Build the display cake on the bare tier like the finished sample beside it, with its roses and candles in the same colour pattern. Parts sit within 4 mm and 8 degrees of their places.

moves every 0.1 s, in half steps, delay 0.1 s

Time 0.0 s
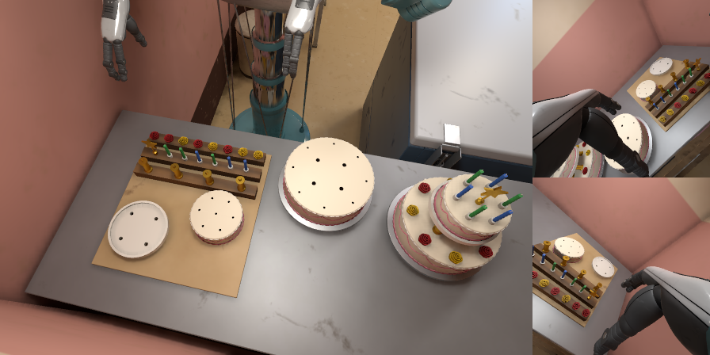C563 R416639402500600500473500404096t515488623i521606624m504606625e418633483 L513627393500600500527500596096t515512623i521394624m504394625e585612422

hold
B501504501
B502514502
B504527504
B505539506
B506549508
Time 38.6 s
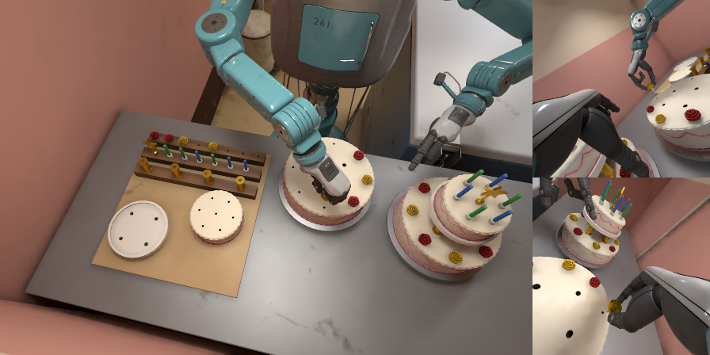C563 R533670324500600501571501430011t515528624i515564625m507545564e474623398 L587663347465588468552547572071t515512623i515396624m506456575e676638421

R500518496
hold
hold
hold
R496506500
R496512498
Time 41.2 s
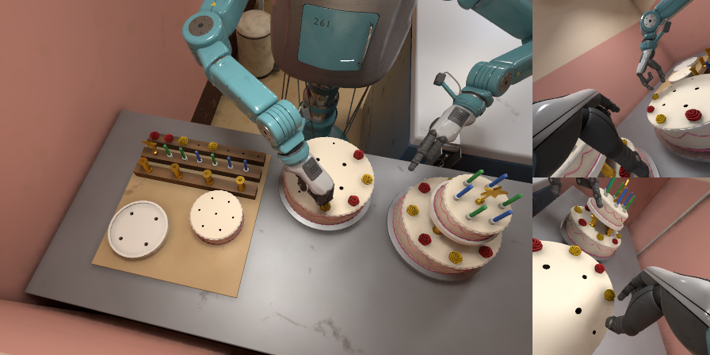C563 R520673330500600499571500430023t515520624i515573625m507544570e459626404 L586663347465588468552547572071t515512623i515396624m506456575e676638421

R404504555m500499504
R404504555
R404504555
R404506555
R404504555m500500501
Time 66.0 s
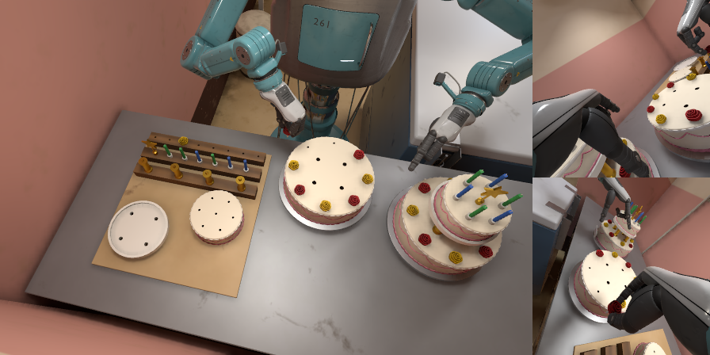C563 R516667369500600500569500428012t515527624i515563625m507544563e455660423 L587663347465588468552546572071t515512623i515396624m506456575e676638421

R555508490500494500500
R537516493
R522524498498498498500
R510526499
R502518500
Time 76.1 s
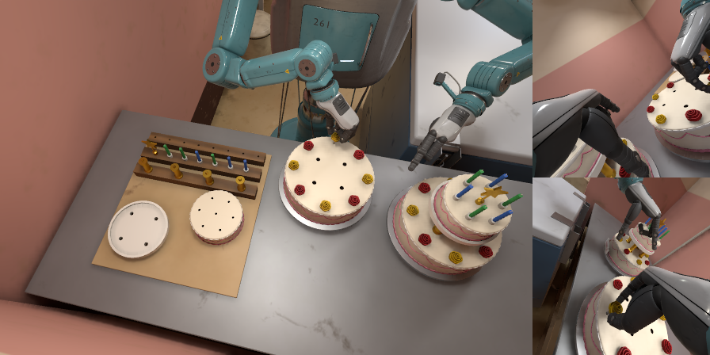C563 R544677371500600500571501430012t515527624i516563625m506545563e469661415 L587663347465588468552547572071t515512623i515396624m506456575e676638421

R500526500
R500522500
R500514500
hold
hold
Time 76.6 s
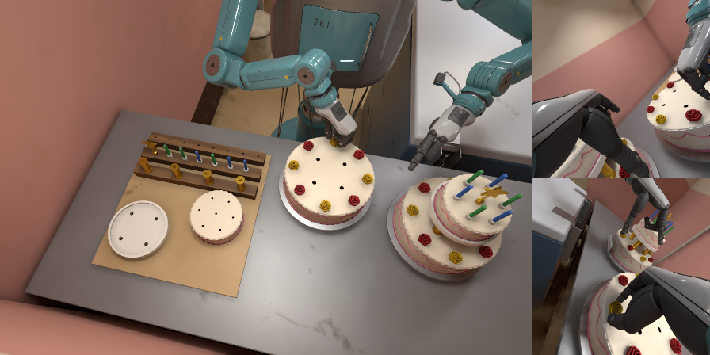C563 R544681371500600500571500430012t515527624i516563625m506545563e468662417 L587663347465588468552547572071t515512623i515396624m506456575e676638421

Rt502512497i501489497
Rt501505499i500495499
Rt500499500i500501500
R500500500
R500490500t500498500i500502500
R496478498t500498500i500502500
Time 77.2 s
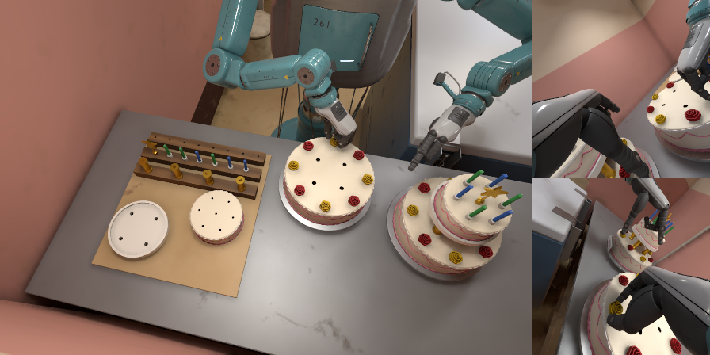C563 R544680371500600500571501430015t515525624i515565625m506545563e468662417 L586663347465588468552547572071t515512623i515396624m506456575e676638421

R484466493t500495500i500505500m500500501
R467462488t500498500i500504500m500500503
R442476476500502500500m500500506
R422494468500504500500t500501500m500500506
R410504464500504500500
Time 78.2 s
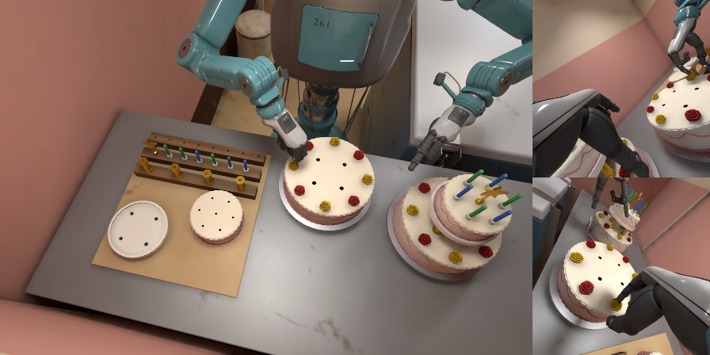C563 R510675357500600500568500426019t515523624i515570626m506543573e451656422 L587663347465588468552547572071t515512623i515396624m506456575e676638421

R407508461500504500500
R409506461500504500500
R416506466500504500500
R426506471500504502500
R447504478
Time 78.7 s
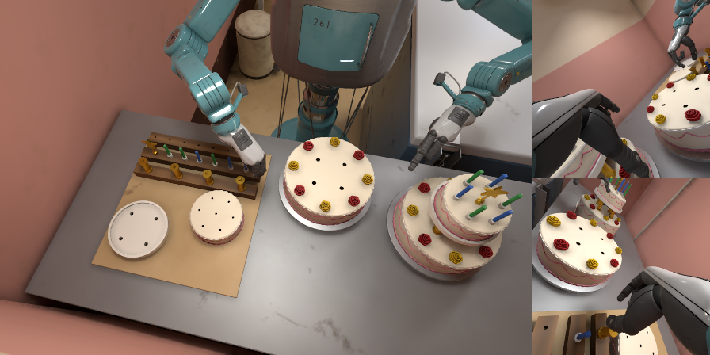C563 R484677347500600501565500424019t515523624i515570626m506543574e442651426 L586663347465588468552547572071t515512623i515396624m506456575e676638421

R467502486498502500500
R486500495
R496500500
hold
hold
R500508500
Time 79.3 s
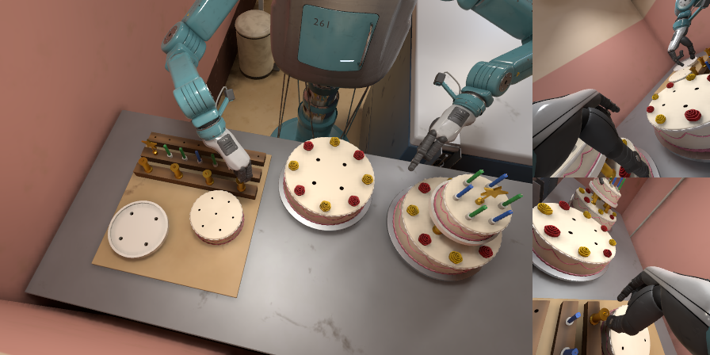C563 R480678345500600500564500423019t515523624i515570626m506543574e442651426 L587663347465588468552547572071t515512623i515396624m506456575e676638421

R500520500500500502500
R500536500
R500548500
R498550502502502500500
R498544502t500502500i500497500
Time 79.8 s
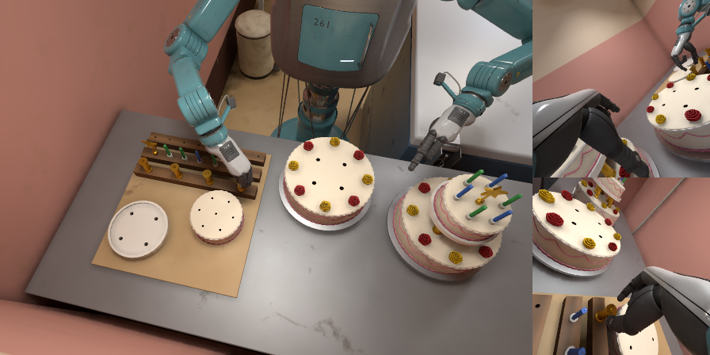C563 R480687345499600500564501423019t515523624i515570626m506543574e443654428 L586663347465588468552547572071t515512623i515396624m506456575e676638421

R500532500t500508500i500491500
R500522500t500511500i501487500
R500510500t500511500i500494499
R500504500t500503500i500494499
hold
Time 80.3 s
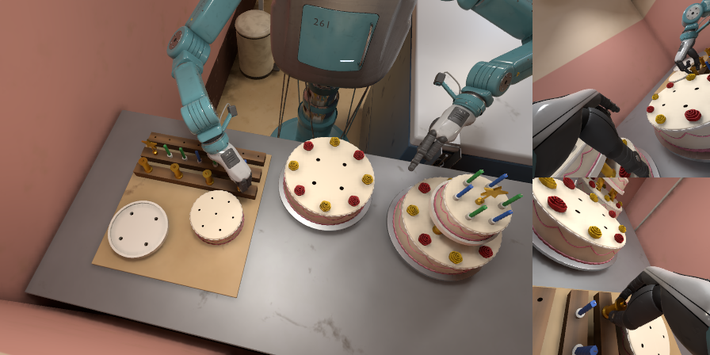C563 R480692345499600501563501423005t515532625i515562626m506543574e444656429 L586663347465588468552547572071t515512623i515396624m506456575e676638421

Rt501504498i502490497m500500498
Rt501510497i502486496m500500497
R500498500t501512496i502487496m500500497
R500486500m500500497
R500472500t501513496i502488496m500500497
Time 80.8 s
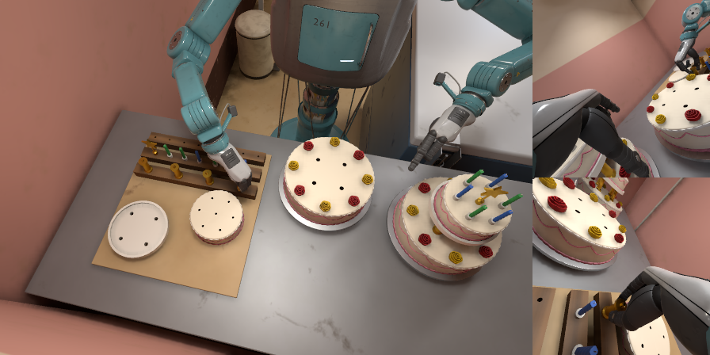C563 R480691345499600501564501423005t515531624i516558625m506543571e443656429 L587663347465588468552547572071t515512623i515396624m506456575e676638421

R500448500m500500497
R500428500m500500497
R500408500
R502394500m500500497
R510390501
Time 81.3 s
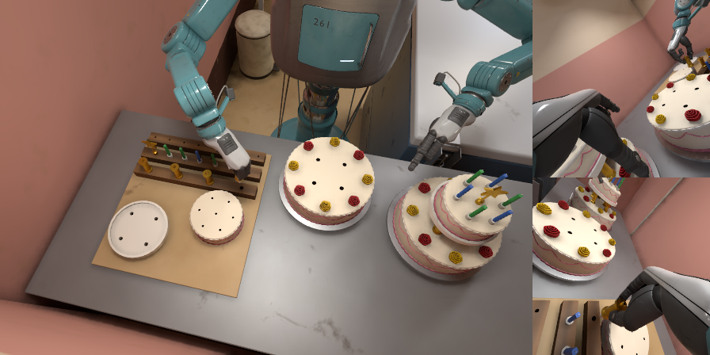C563 R480671345499600500563501423005t515532624i516559625m506544567e441648425 L586663347465588468552547572071t515512623i515396624m506456575e676638421

R526396504m500500497
R554418508500496500500
R582444510
R601472513500494500500m500501498
R609488514500494500500
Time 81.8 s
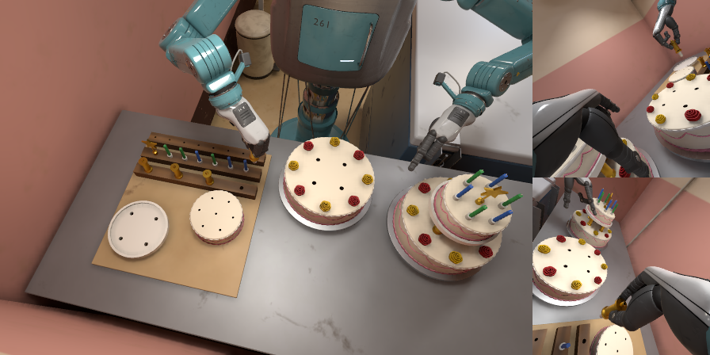C563 R496652347499600500566501425005t515532624i516559625m506544564e447641415 L587663347465588468552547572071t515512623i515396624m506456575e676638421

R611498514500494500500
R613498514500496498500
R613500516500496498500
R611500516500494500500
R611498516500494500500
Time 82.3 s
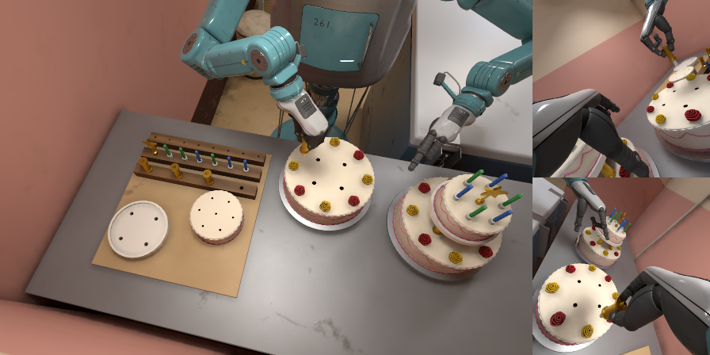C563 R526652351499600500569501428005t515532624i516559625m506545563e462641406 L586663347465588468552546572071t515512623i515396624m506456575e676638421

R609500514500496498500
R597510513500496498500
R577522512
R548546507498498500500
R522566504
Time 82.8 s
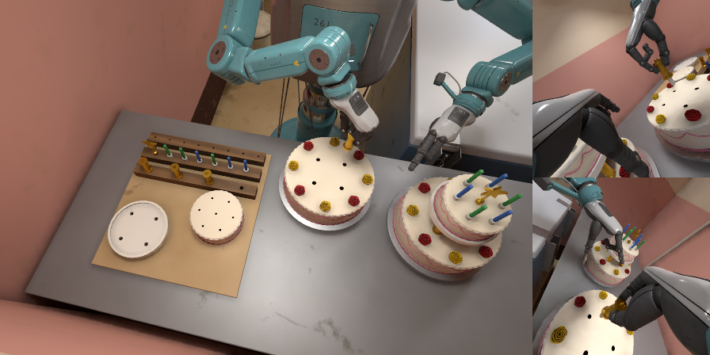C563 R549657354499600500571501430005t515532624i516559625m506545563e477643402 L587663347465588468552547572071t515512623i515396624m506456575e676638421

R506560500
R500540500
R500520500
R498506500
hold
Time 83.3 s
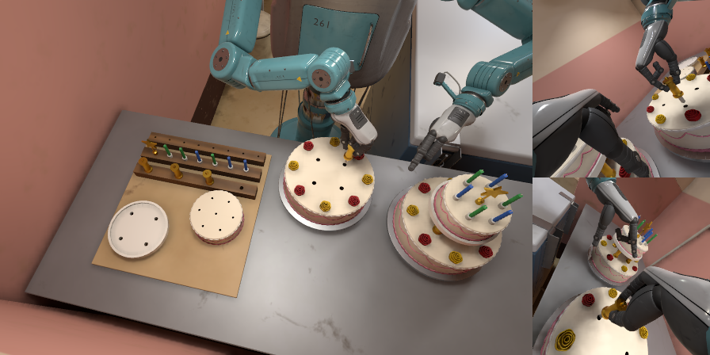C563 R549666354500600500571500430005t515532624i516559625m506545563e476648405 L587663347465588468552547572071t515512623i515396624m506456575e676638421

hold
R500506498500500498500
R500512498e494500502
R498518498
R498518498
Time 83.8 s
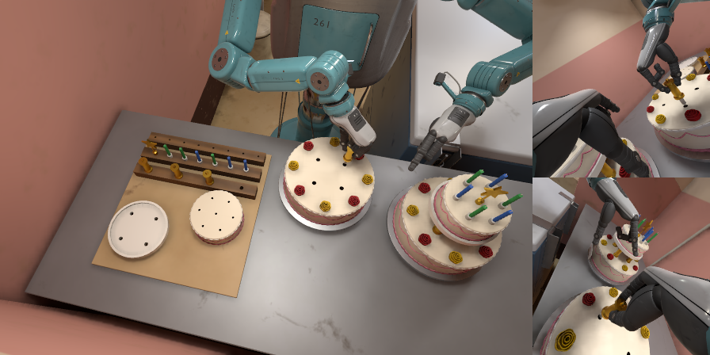C563 R549668354500600500571500430005t515532624i516559625m506545563e475648405 L586663347465588468552547572071t515512623i515396624m506456575e676638421

R500524500
R500528500
R500528500
R500522500
R500512500t502512497
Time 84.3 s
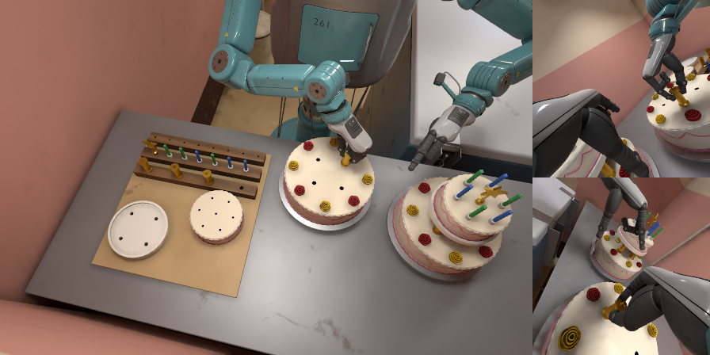C563 R549674354501600500571500430005t515532624i516559625m506545563e475651407 L586663347465588468552547572071t515512623i515396624m506456575e676638421

hold
R500502500
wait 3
Rt501506498i501494498
Rt500499500i500499500
Ri500501500
R500498500t500499500i500502500
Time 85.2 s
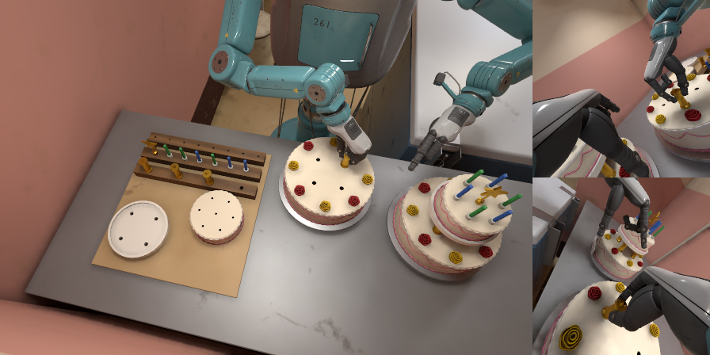C563 R549675354500600500571500430007t515530624i516560626m506545563e475652407 L587663347465588468552547572071t515512623i515396624m506456575e676638421

R500488500t500498500i500502500
R500474500t500497500i499503500
R492454499t500492500i499509500m500499504
R480442499
R452454497m500499508
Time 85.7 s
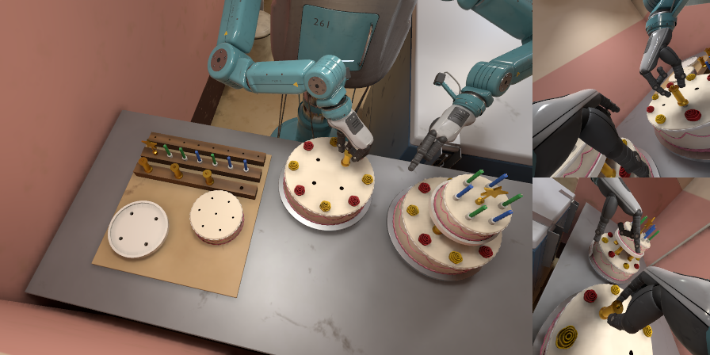C563 R547667354500600500571499430017t515523624i515568626m506544565e474648406 L587663347465588468552547572071t515512623i515396624m506456575e676638421

R424474497500502500500t501500500
R404490495500504500500
R396498497m500501503
R392504496502504500500m500500502
R392508494m500500502
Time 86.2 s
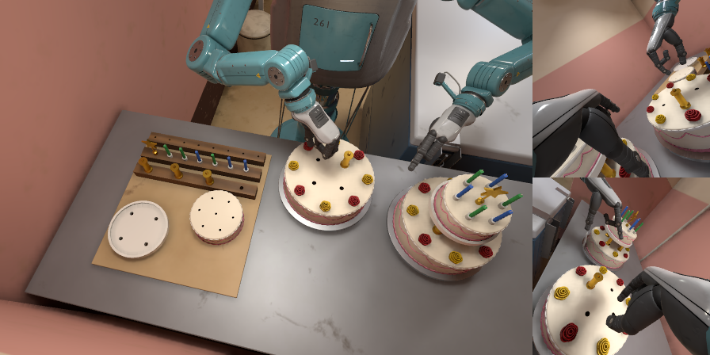C563 R523663353501600500569499428019t515523624i515570626m507543572e457648412 L586663347465588468552547572071t515512623i515396624m506456575e676638421

R392512494500502502500m500500502
R394516494500504502500
R394520494
R394526496502504500500
R394526494500504500500
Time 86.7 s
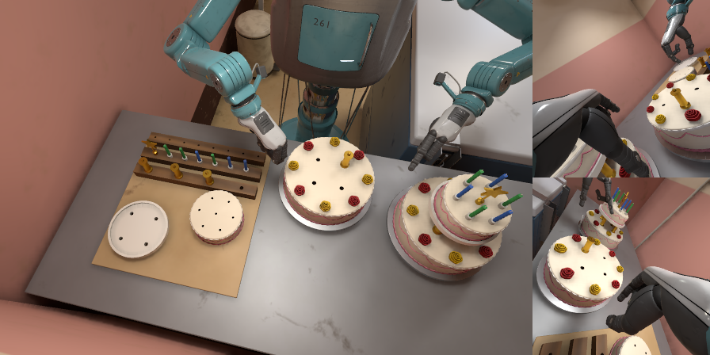C563 R494668351500600500567500426019t515523624i515570626m507543574e442648424 L587663347465588468552547572071t515512623i515396624m506456575e676638421

R396528495500504500500
R396526495
R396526497500504502500
R402526495
R414524496
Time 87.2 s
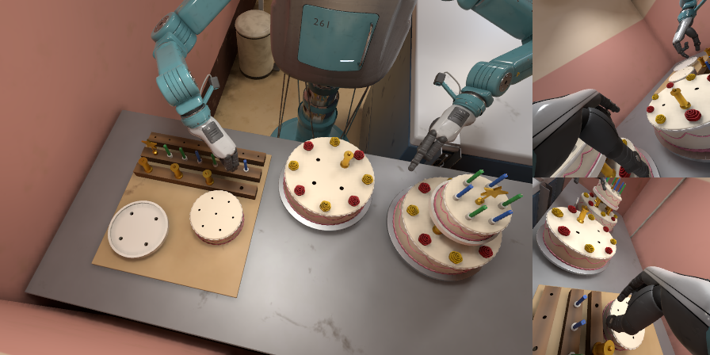C563 R467675350500600500565500424019t515523624i515570626m507543574e434647433 L586663347465588468552547572071t515512623i515396624m506456575e676638421

R440516498500502500500
R462508497
R484504499
hold
R500500500
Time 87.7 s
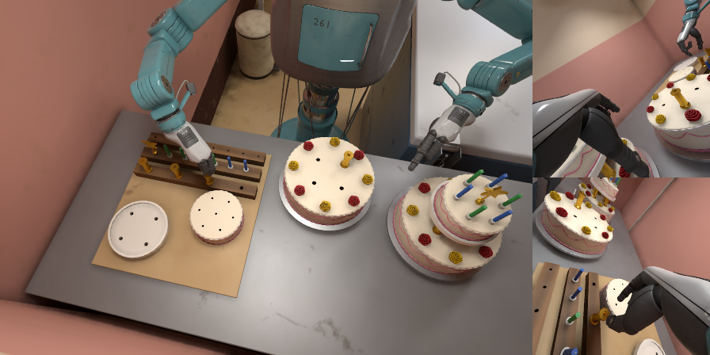C563 R457677350500600500564500423019t515523624i515570626m507543574e433647435 L587663347465588468552547572071t515512623i515396624m506456575e676638421

hold
R500502500
R500508500
R500518500
R500536502502502500500
R498550502
R498550500
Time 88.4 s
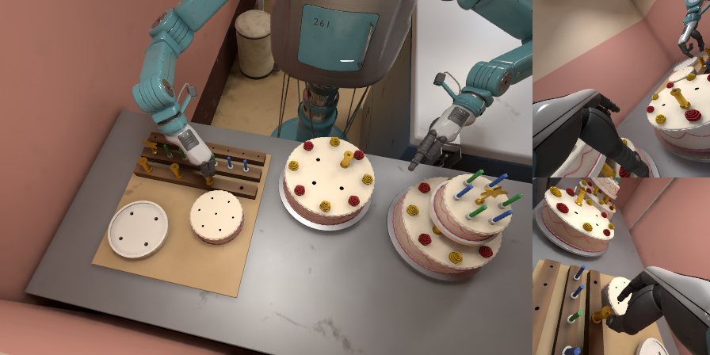C563 R457683350500600501564501423019t515523624i515570626m507543574e434649436 L587663347465588468552547572071t515512623i515396624m506456575e676638421

R500544500t500502500i501496500
R500532500t500508500i501490500
R500522500t500511500i501488500
Rt500511500i500493499
R500502500t500503500i500495499
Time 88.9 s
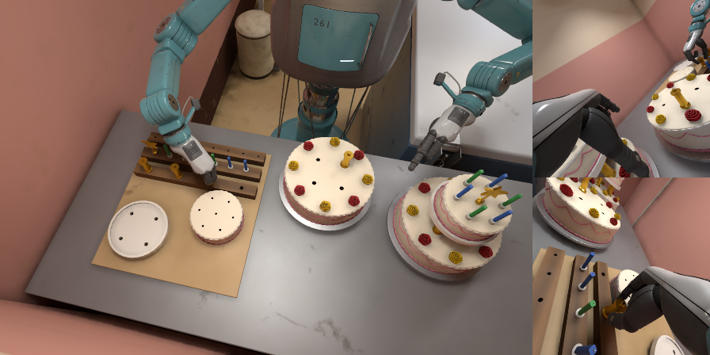C563 R457692350500600501564500423006t515531624i516561626m507543574e435652437 L586663347465588468552547572071t515512623i515396624m506456575e676638421

Ri501495498
Rt501505498i502489497m500500498
Rt501511496i502486496m500500497
R500498500t501513496i502487496m500500497
R500488500t501513496i502487496m500500497
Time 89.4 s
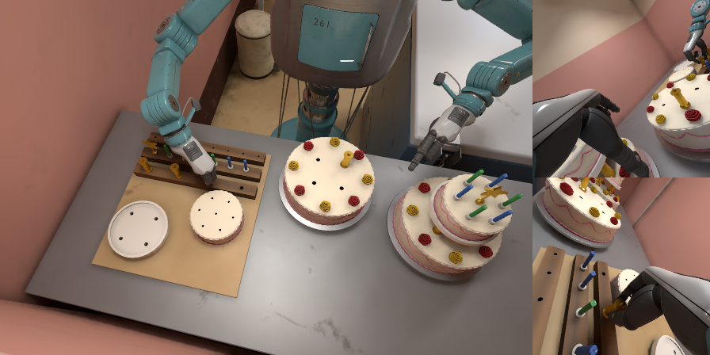C563 R457692350500600501564500423005t515531624i516559625m507544572e435652437 L587663347465588468552547572071t515512623i515396624m506456575e676638421

R500474500m500500497
R500452500m500500497
R500430500m500500497
R500412500
R502398500m500500497
